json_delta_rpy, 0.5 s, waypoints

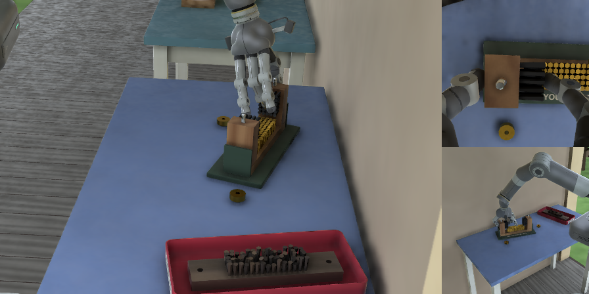R 710 165 111, 33 -20 -92, -47 -88 2, 66, tips 0 -46 176, 30 94 176, 0 43 178, -30 95 176. Camera 414 -1291 729, 11 88 -46, 99 -11 4

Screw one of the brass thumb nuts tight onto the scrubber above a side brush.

{"arm": {"position": {"x": -18.8, "y": 12.2, "z": 55.0}, "rotation": {"roll": -3.6, "pitch": 7.5, "yaw": 19.9}, "grip": 0.49, "thumb": {"thumb_x": 0.0, "thumb_y": -4.4, "thumb_z": 0.0}, "index": {"index_x": 0.0, "index_y": 27.6, "index_z": -16.6}, "middle": {"middle_x": 0.0, "middle_y": 4.9, "middle_z": 0.0}, "ring": {"ring_x": 0.0, "ring_y": 27.5, "ring_z": -17.3}}}
